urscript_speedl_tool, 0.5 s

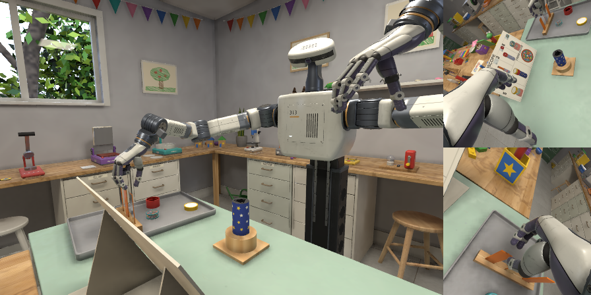R -314 220 750, 0 100 0, -79 0 -62, 23, tips 15 28 124, 23 65 125, 7 65 126, -10 40 66, -21 39 59. L 283 -14 449, 0 100 0, 100 0 -7, 96, tips 15 12 123, 21 -106 124, 4 -106 125, -13 -107 122, -28 -104 102. Base. Camera 389, 0 14 99, 100 2 0

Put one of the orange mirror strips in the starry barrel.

speedl(in_tool([0.000, 0.000, 0.015, 0.00, 0.00, 0.00]), a=5) # right
rq_move(196) # right
set_thumb([0.000, 0.000, 0.000]) # right
set_index([0.000, 0.000, 0.000]) # right
set_middle([0.000, 0.000, 0.000]) # right
set_ring([0.000, 0.000, 0.000]) # right
set_little([0.000, 0.000, 0.000]) # right
speedl(in_tool([0.001, 0.007, -0.001, 0.01, -0.01, 0.02]), a=5) # left
rq_move(0) # left
set_thumb([0.000, 0.000, 0.000]) # left
set_index([0.000, 0.000, 0.000]) # left
set_middle([0.000, 0.000, 0.000]) # left
set_ring([0.000, 0.000, 0.000]) # left
set_little([0.000, 0.000, 0.000]) # left
set_base([0.000, 0.000, 0.000])
